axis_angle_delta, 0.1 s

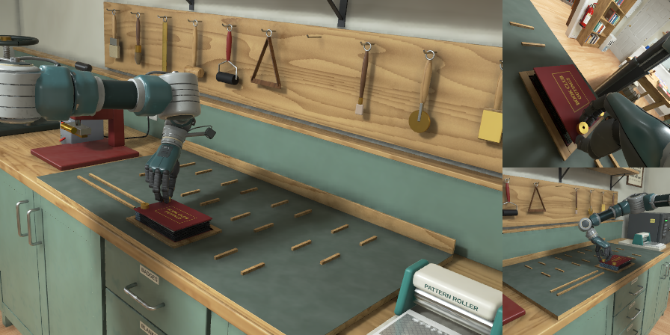R 502 -274 70, -3 -1 -100, -100 2 3, 22, tips 15 29 124, 24 65 126, 6 65 125, -10 40 66, -21 39 60. Base. Camera -762 -842 612, 92 24 -31, 28 -96 6

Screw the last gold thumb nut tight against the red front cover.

position: 0.0 -0.1 -0.1; rotation: 0.01 -0.04 -1.00 6.2; gripper: 1.6; thumb: 0.1 0.6 -0.2; index: -0.1 -0.2 -0.1; middle: 0.0 -0.2 -0.1; ring: 0.0 0.1 -0.2; little: 0.0 0.0 -0.2
base: 0.0 0.0 0.0
